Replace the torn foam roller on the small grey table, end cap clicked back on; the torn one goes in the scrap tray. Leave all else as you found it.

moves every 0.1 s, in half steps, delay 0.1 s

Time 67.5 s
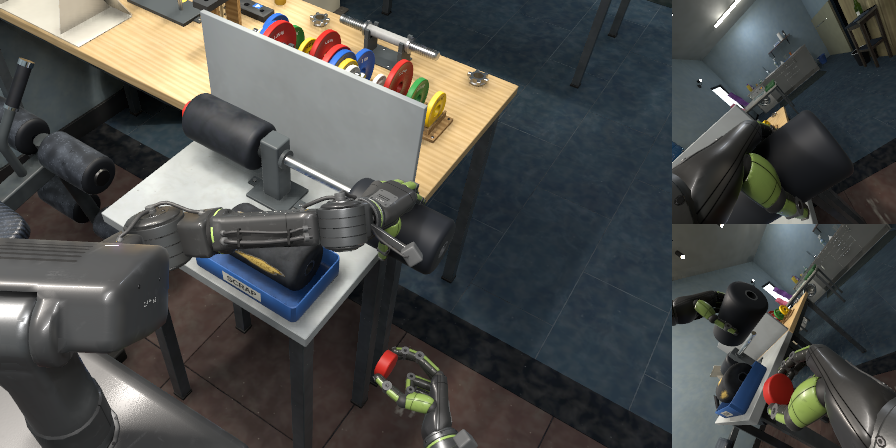C548 R537745391417500556556501583040t516519624i524573625m506573625r490543556l478542551e536736274 L542709436518594529447534422096t515510623i521394624m504399626r487399622l471397603e446693412

L533536529
L517536539
L510536544e506484503
L507528538e503472508
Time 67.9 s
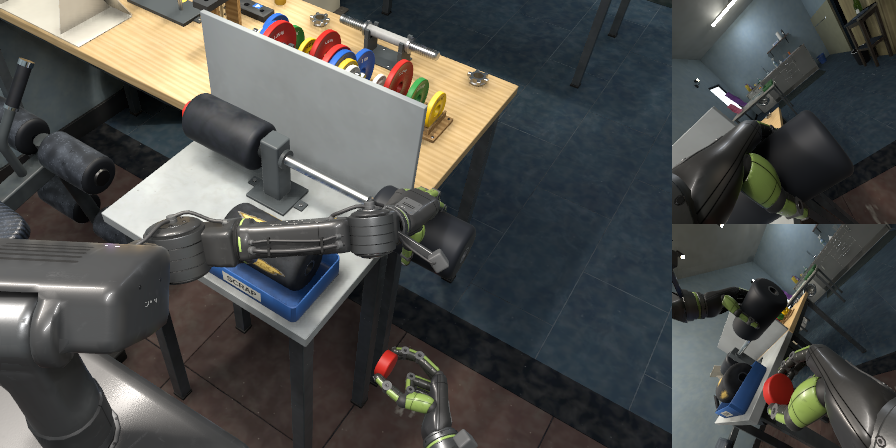C548 R537745391417500556556501583040t516519624i524573625m506573625r490543556l478542551e536736274 L551718443518594528447534422096t515510623i521394624m504399626r487399622l471397603e453692409

L503518528l501501501e504474507
L500510514e503486503
Le501494501
Ll500505503
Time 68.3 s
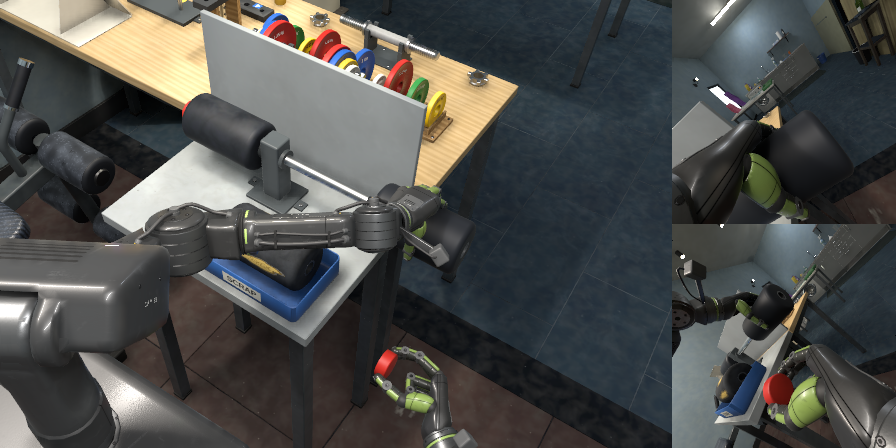C548 R537745391417500556556501583040t516519624i524573625m506573625r490543556l478542551e536736274 L553722448519594528447534422096t516510623i521394624m504399626r487399622l472397603e453689409

hold
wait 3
L494498500
hold
hold
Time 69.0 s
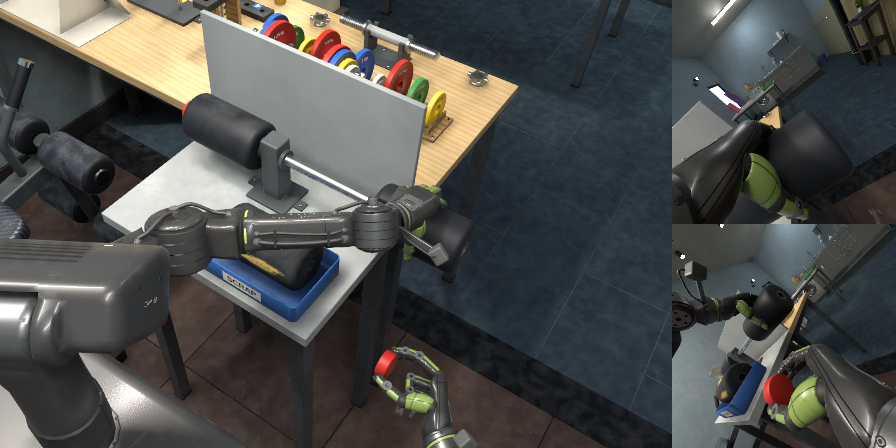C548 R537745391417500556556501583040t516519624i524573625m506573625r490543556l478542551e536736274 L552722448519594528447534422096t516510623i521394624m504399626r487399622l472398604e453689410

L496500499
hold
Lt494464501l501504502
L490500504499504499500
L485500510499506499500
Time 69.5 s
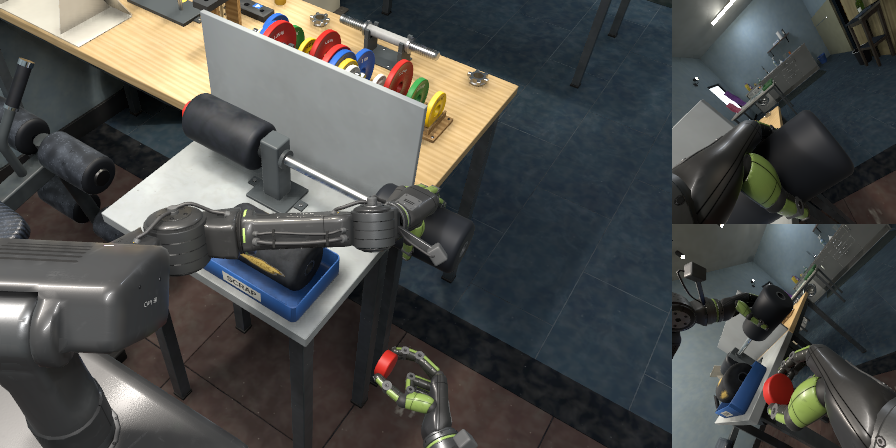C548 R537745391417500556556501583040t516519624i524573625m506573625r490543556l478542551e536736274 L552722448519594528447534422096t516510623i521394624m504399626r487399622l472398604e453689410

L482500513500504497500
L483500509
L483500509
Rt506543483 L485500507
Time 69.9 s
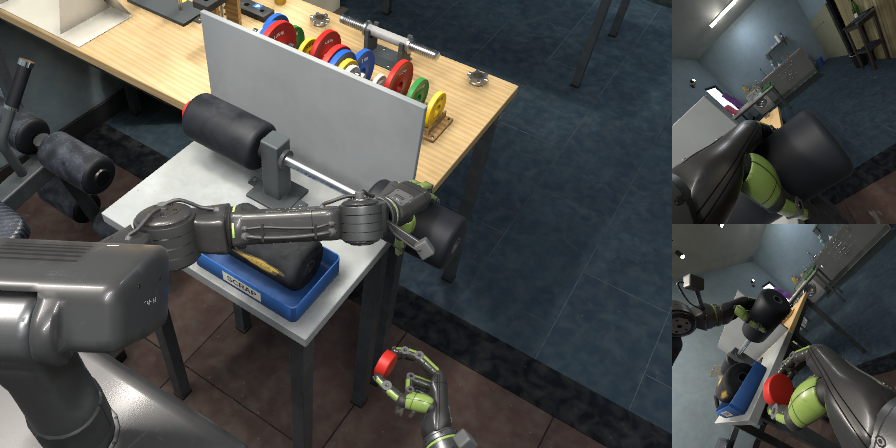C548 R537745391417500556556501583040t516519624i524573625m506573625r490543556l478542551e536736274 L549722451521594527445535424096t516510623i521394624m504399626r487399622l472398604e448690412

L485500507
L486500506
L492498503
L496498501
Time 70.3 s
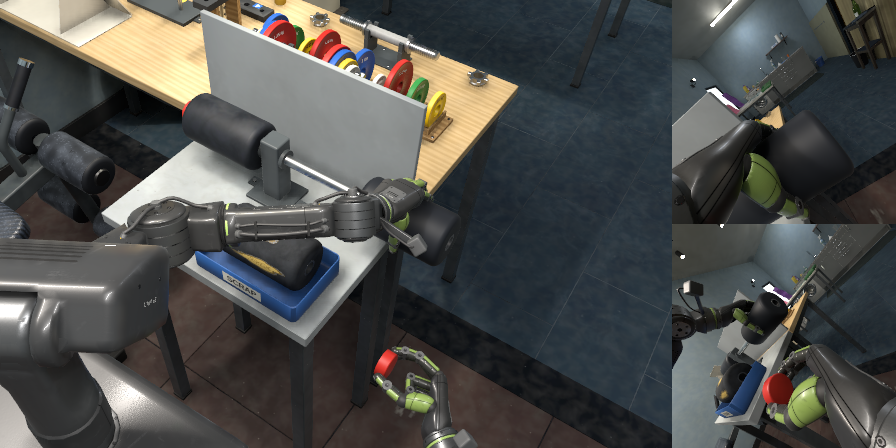C548 R537745391417500556556501583040t517519625i524573625m506573625r490543556l478542551e536736274 L546722452521594527445535424096t516510623i521394624m504399626r487399622l472398604e446690414

hold
hold
L490500504
L477500512
L458500526
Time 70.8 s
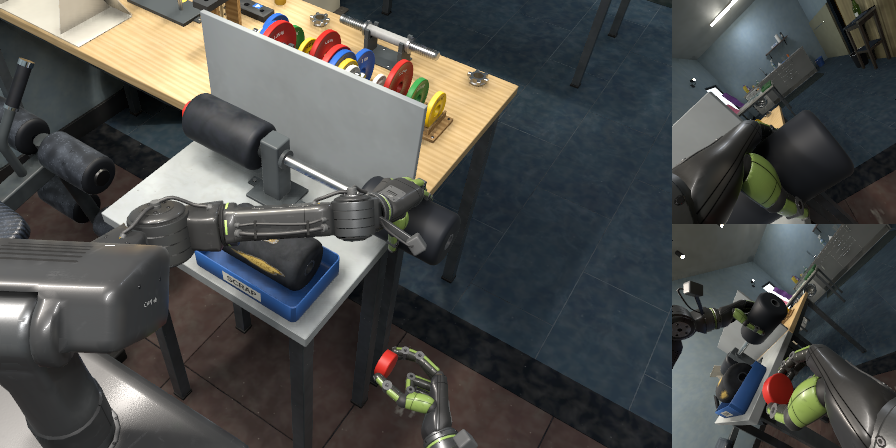C548 R537745391417500556556501583040t517519625i524573625m506573625r490543556l478542551e536736274 L545722453521594527445535424096t516510623i521394624m504399626r487399622l472398604e444691415

L444498537e452496526
L431500547e438494529
Rt503543483i497476493m499479493 L421500552e431498528
L419500555e428496525
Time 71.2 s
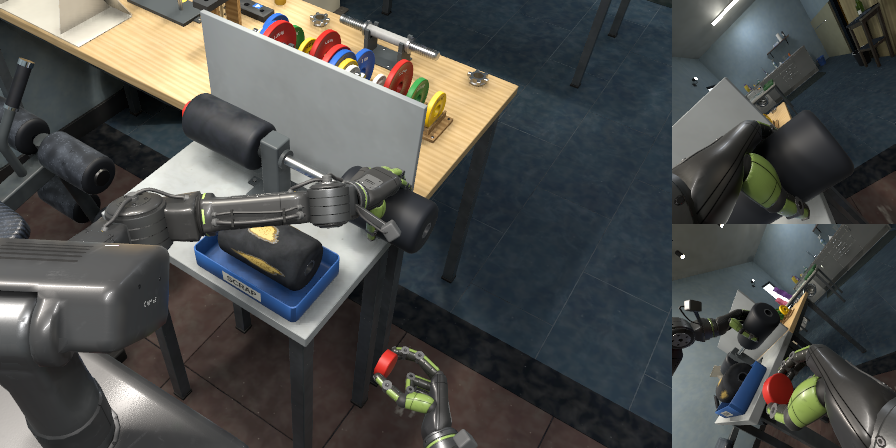C548 R537745391417500556556501583040t517519625i524573625m506573625r490543556l478542551e536736274 L533722462521594527445535424096t516510623i521394624m504399626r487399622l472398604e430691420

R499500501 L420500553e429494521
R500496511 L424500549e437492516
R503490525497500503500 L433500543
R506480548492500506500e541484535 L449500534
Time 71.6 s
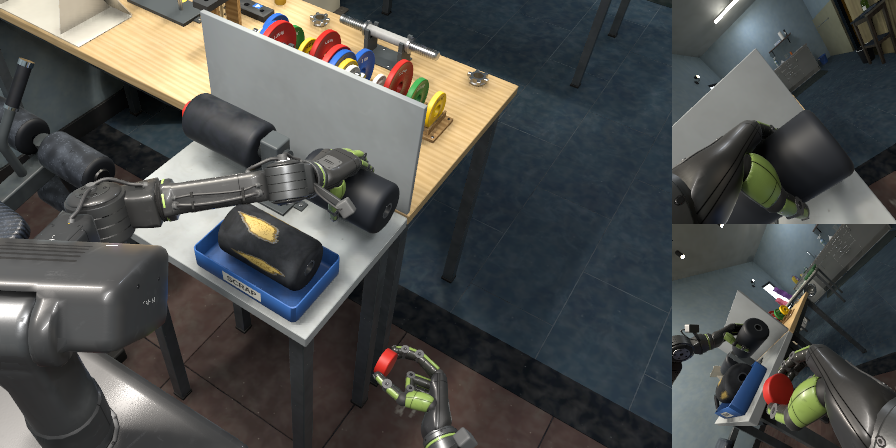C548 R537745392417500556556501583039t517519625i524573625m505573626r490543556l478542551e537736275 L518722472521594527445535424096t516510623i521394624m504399626r487399622l472398604e419691423

R509470571489500506500e557476553 L465500524
R514464586487500507500e560470570 L478500514
R515460593486500509500e557462581 L483500509t494473503i500521505m501516500r502507501l501503502
R514458595485500510500e555456587 L490500504t498491502i500507502m500505500r501502500l500501501
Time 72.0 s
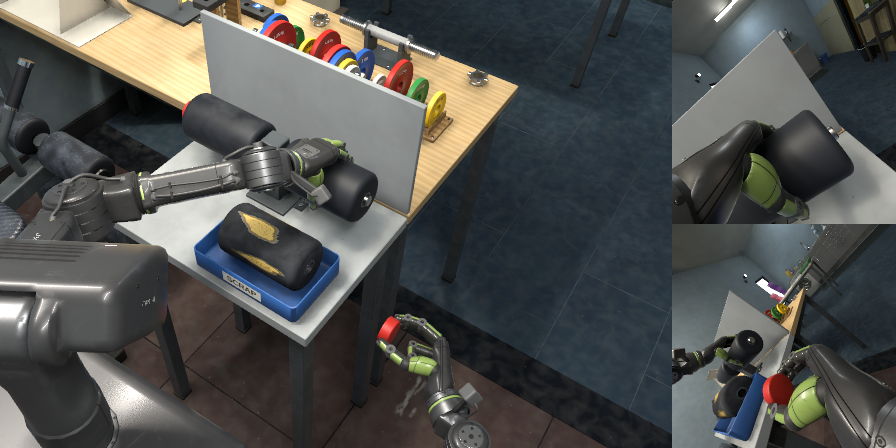C548 R539738409417500556556511582039t517519625i524573625m505573626r490543556l478542551e549730291 L509722478521594527445535424096t516510623i521394624m504399626r487399622l472398604e411690424

R512458596485500510500t502543483e548452591 Lt500501500i500499500m500499500r500499500l500499500
R511460597485502510500e539448594 Lt500501500i500497498m500496500r499497500l500497499
R511460597486502509500e528444597 Lt499503499i500495497m500495499r499495499
R507464596487500507500 Lt498510495i500486489m500485493r500484492l500488491
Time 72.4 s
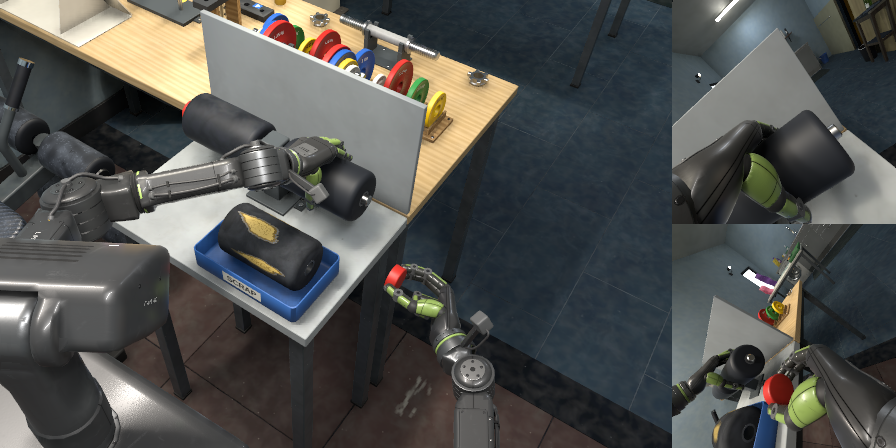C548 R542730428417499556554523581039t515519624i524573625m505573626r490543556l478542551e555723306 L509721478521594527445535424096t517515622i521390623m504397626r488397622l472397603e411690424

R497468592487500507500 L496502499t497513491i500483486m500486492r500486493l500490493
R487478577490500504500 L496494496t498512491i500488489l500491493
R481486562494502503500 L496482490t499502497i500499499r500496498l500496497
R475492554 L493464485t500497502i500506506
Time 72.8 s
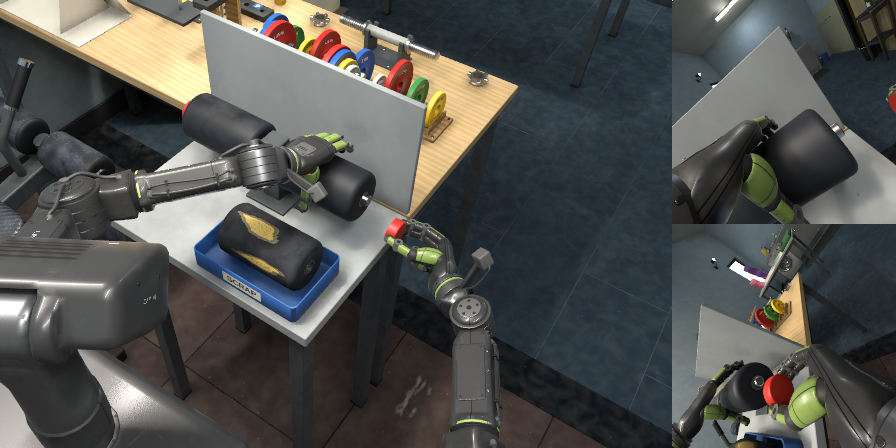C548 R541723449417500556552533578039t514519624i524573625m505573626r490543556l478542551e553713329 L508720478521594527445535424096t515529613i521375611m504382618r487382615l472386595e410689425

R471496550 L490456485
R474500538 L491462486t500498501
R480502526497500500500 L494474489
R490500513
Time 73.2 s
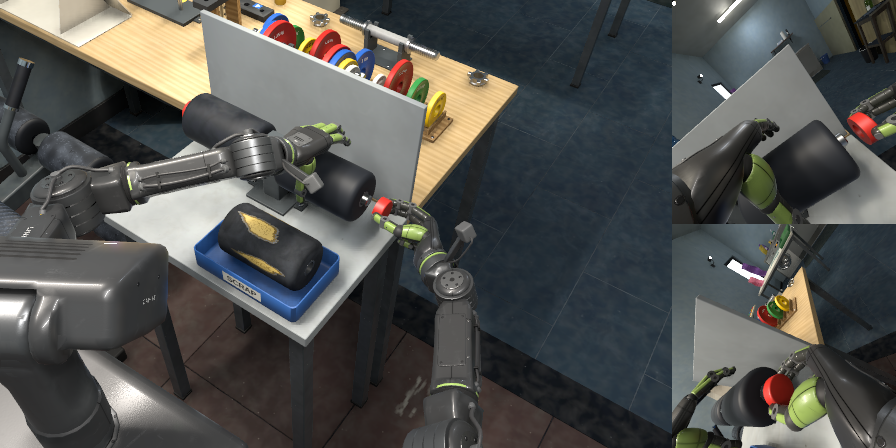C548 R535722459417500556553534578039t514519624i524573625m505573626r490543556l478542551e547710339 L506712475521594527445535424096t515525616i521382617m504382618r487381615l472384594e408686425

R497500503500500500500 L500498497
hold
L500500497
Rt505542483m500478491
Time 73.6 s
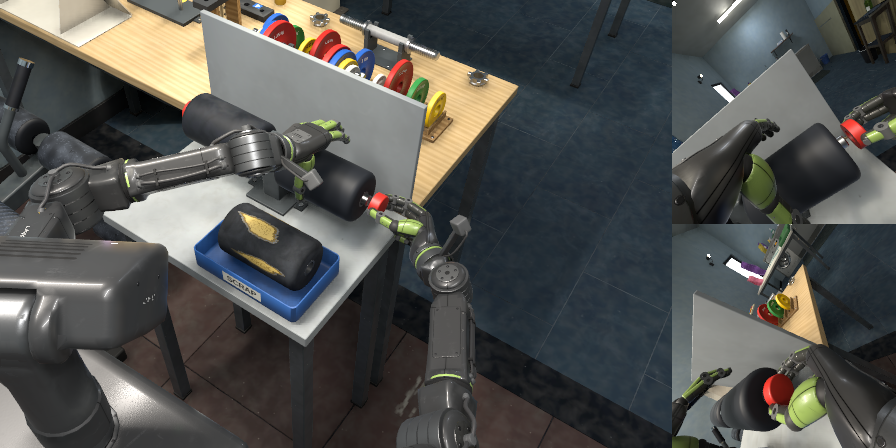C548 R535721460417500556553534578039t514519624i524573625m505573626r490543556l478542551e547710339 L506711475521594527445534424096t515524616i521382617m504382618r487381615l472384594e408686425

hold
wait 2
L500502497
L501502496
hold
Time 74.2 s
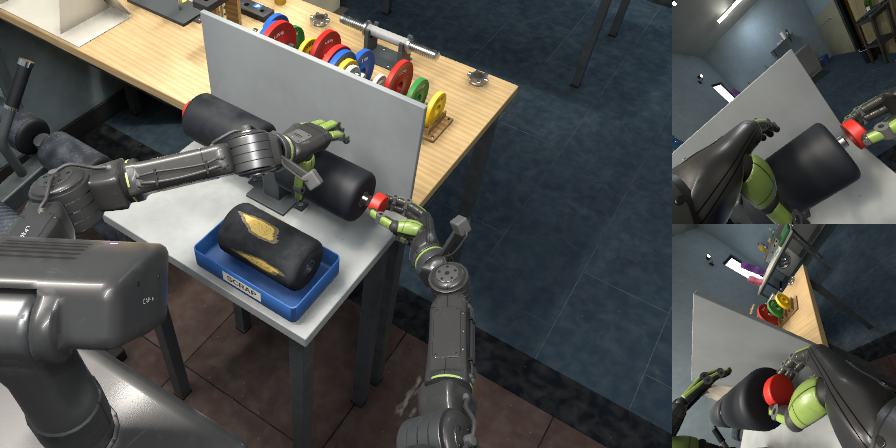C548 R535721460417500556553534578039t515519624i524573625m505573626r490543556l478542551e547710339 L506711475521594527445534424096t515524616i521382617m504382618r487381615l472384594e408686425

hold
L500500497
hold
R499500499
R494500500500502500500
R490500504499502499500
R489500506t506543484
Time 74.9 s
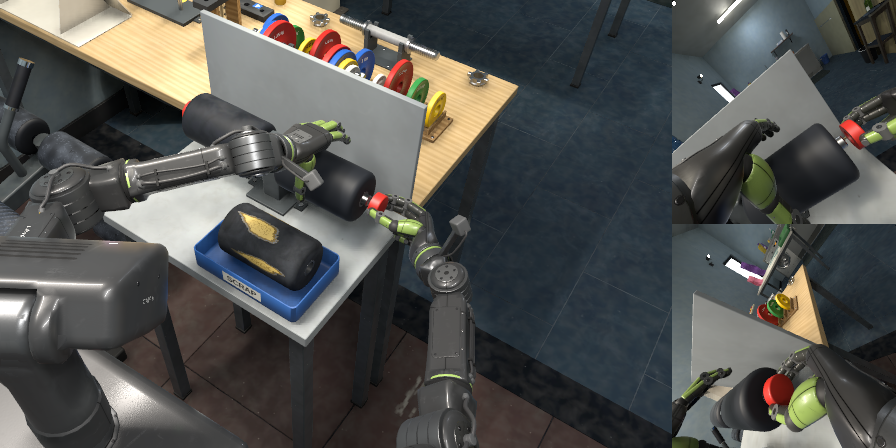C548 R534721461418500557553535577039t515519624i524573625m505573626r490543556l478542551e547710339 L506711475521594527445534424096t515524616i521382617m504382618r487381615l472384594e408686425

R489498506
R487500504
R490500504
R493500501
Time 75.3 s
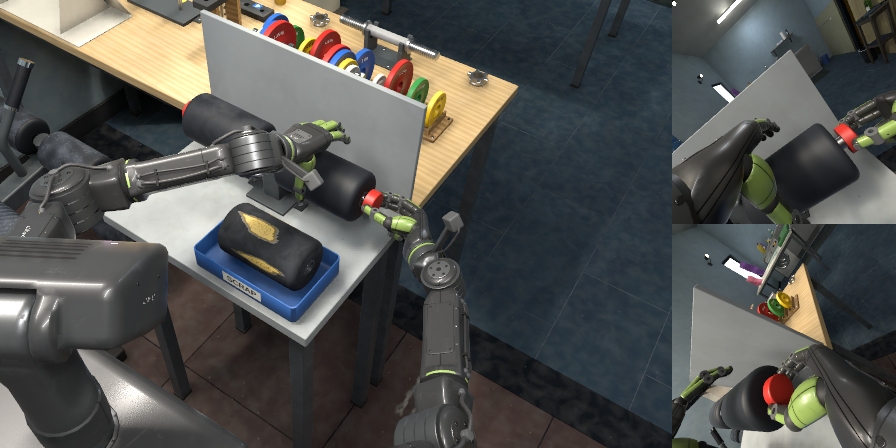C548 R531721462418501557553535577039t516518624i524573625m505572626r490543556l478542551e545709341 L506711475521594527445534424096t515524616i521382617m504382618r487381615l472384594e408686425

R497500500
hold
R499500499
hold
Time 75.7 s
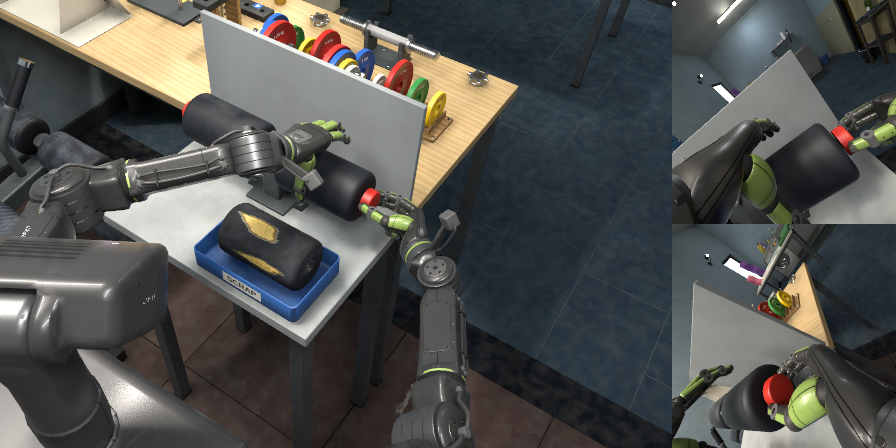C548 R531721463418501557554535577039t516518624i524573625m505572625r490543556l478542551e545709341 L506711475521594527445534424096t515524616i521382617m504382618r487381615l472384594e408686425

hold
R496500501
R492500503
R486500506
R480500509
R477500512
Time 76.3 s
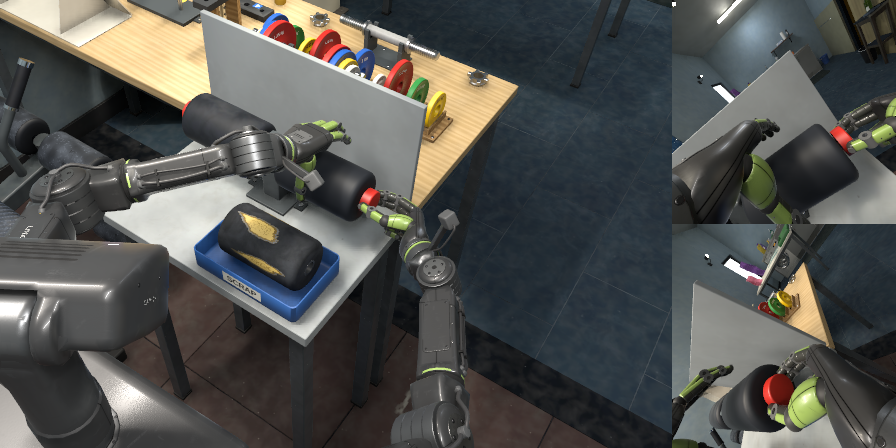C548 R531721463418501557554535577039t516518624i524573625m505572625r490543556l478542551e545709342 L507711474521594527445534424096t515524616i521382617m504382618r487381615l472384594e409686425

R475500514
hold
Rt504544484i498479494
hold
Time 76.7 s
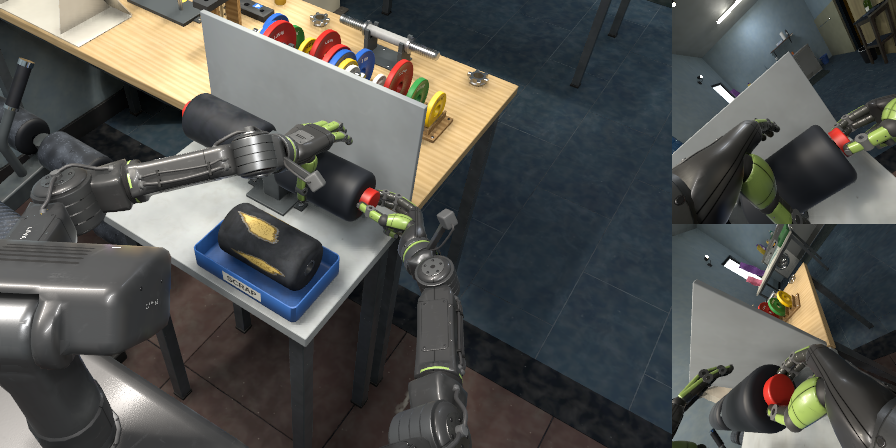C548 R530721464418501557554535577039t516517624i524572625m505571624r490543556l478542551e544709343 L507711474521594527445535424096t515524616i521382617m504382618r487381615l472384594e409686425

hold
R483500506
R486500503
R492500500
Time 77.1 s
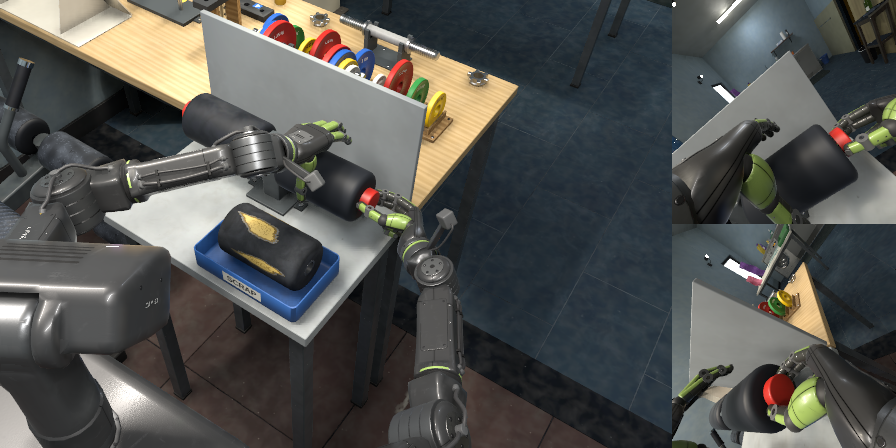C548 R530722464418501557554535577039t516517624i524571625m505571624r490543556l478542551e544709342 L507711475521594527445534424096t515524616i521382617m504382618r487381615l472384594e408686425

R499498496
R501500493
R504500493
R504500493
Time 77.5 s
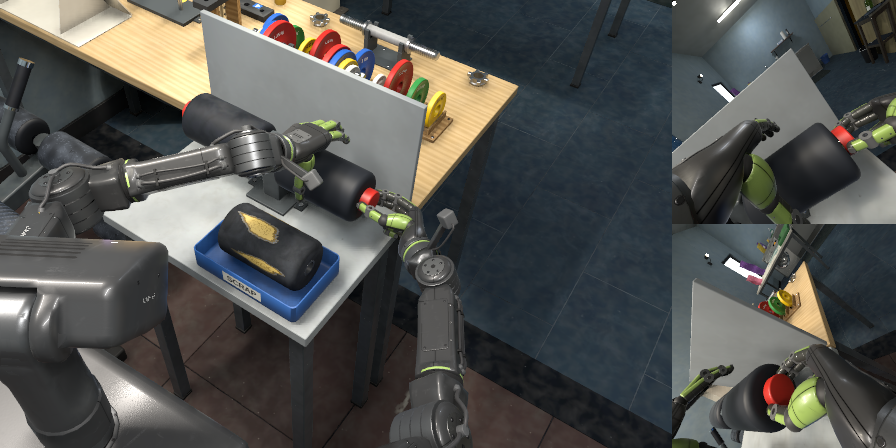C548 R530721464418501557553535577039t516518624i524572625m505571625r490543556l478542551e545709342 L506711475521594527445534424096t515524616i521382617m504382618r487381615l472384594e408686425

R504500493
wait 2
R503500494t502533490i498483495m500483493 L500494494
R501500496t500512498i499494499m500494498 L497486492
Rt500499500i500501500m500501500 L493474487
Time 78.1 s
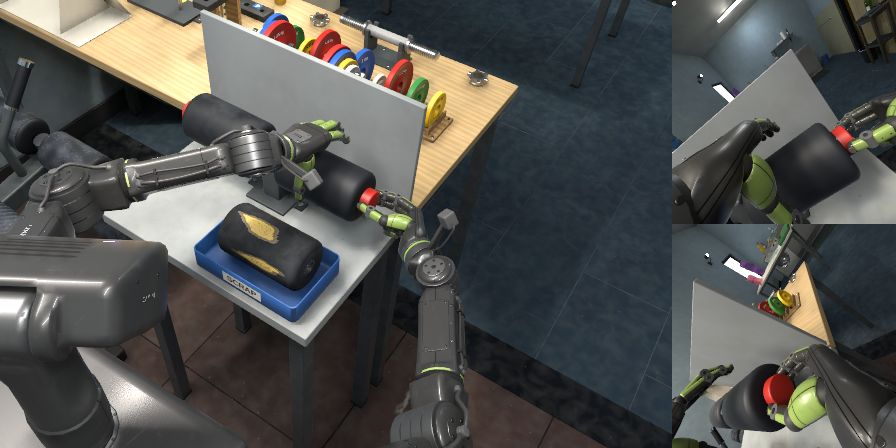C548 R530721463418501557553535577039t516518624i524573625m505572626r490543556l478542551e545709341 L506711475521594527445534424096t515524616i521382617m504382618r487381615l472384594e408686425

Rt500497500i500503500m500503500 L489462483
Rt500495500i500504500m500504500 L479450476e483472506
Rt499485499i500516500m500516499r500499502l501498502 L470444468e475466506
Rt499479499i500523500m501524499r500498506l501498505 L466444464
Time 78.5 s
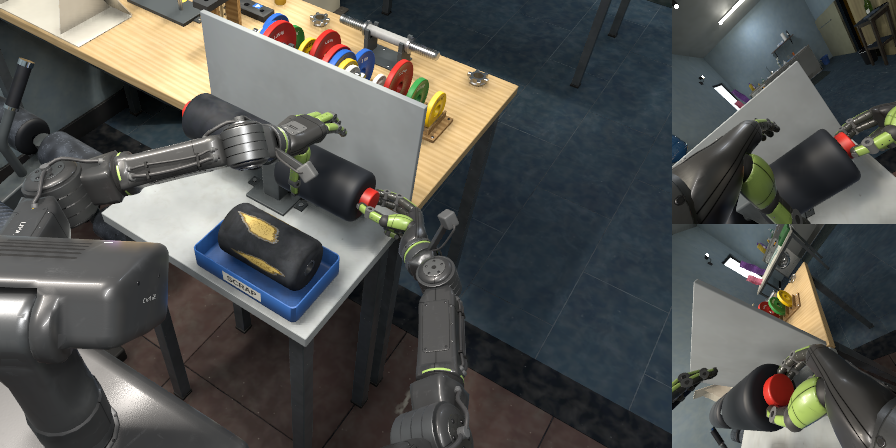C548 R531721463418501557553535577046t516515624i524576625m505576626r490543556l478542551e545709341 L503703472521594527445535424096t515524616i521382617m504382618r487381615l472384594e405682426

R503502497t499485500i500517500m501518500r500499504l500499504 L464446465
R510502493i499507499m501508500r500499503l500499503 L469454469
R518500484r500500502l500500502 L477466475
R535500470t500501500e531494474 L486478483
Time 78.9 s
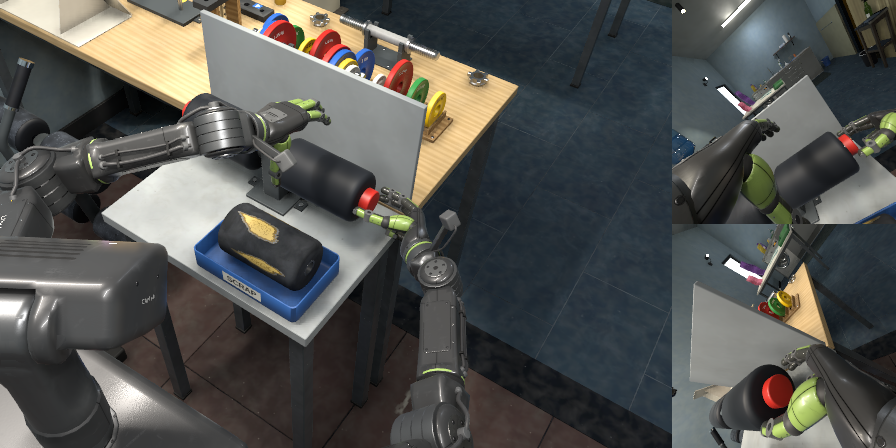C548 R532721462418501557554535577086t515496624i524596625m506597626r490541561l478540556e546710340 L495690464521594527445535424096t515524616i521382617m504382618r487381615l472384594e398677427

R549496456r500500502l500500502e541496461 L491486489
R552484439r500500502 L497494492
R543474427501500499500r500500502l500500502
R530470426r500500502
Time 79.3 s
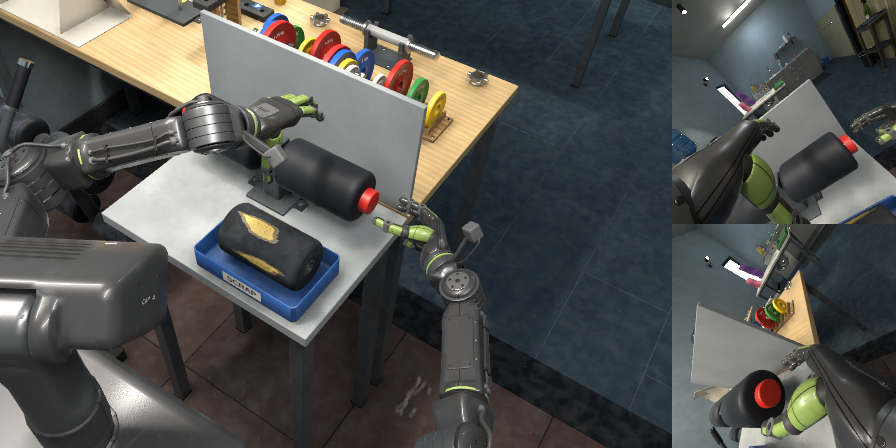C548 R541720454418501557554535577084t515497624i523596625m506597626r490541563l478539558e553710332 L494687462521594527445535424096t515524616i521382617m504382618r487381615l472384594e397676427

R519470432
R512478450r500499501l501500501
R507488470r500499501
R501494487
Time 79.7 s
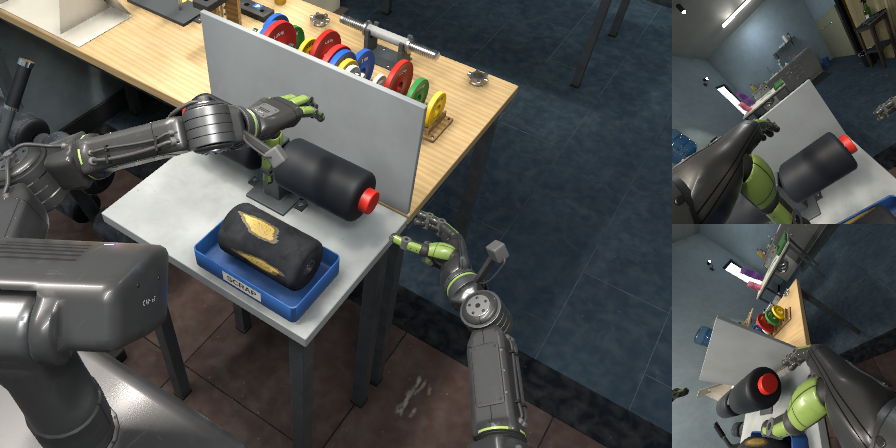C548 R546713439418501557554534577084t515497624i523596625m506597626r490540565l479539559e564708317 L494687462521594527445534424096t515524616i521382617m504382618r487381615l472384594e397676427

hold
hold
hold
hold
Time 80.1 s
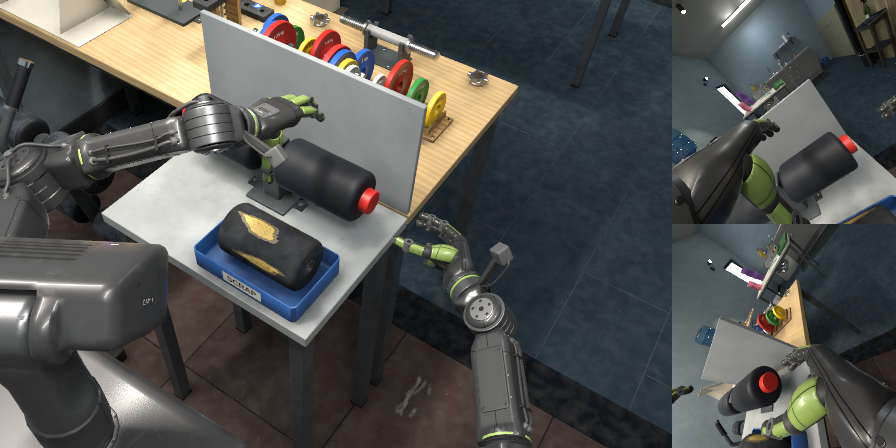C548 R546713439418501557554534577084t515497624i523596625m506597626r490540566l479539560e564708316 L494687462521594527445534424096t515524616i521382617m504382618r487381615l472384594e397676427

hold
hold
hold
hold
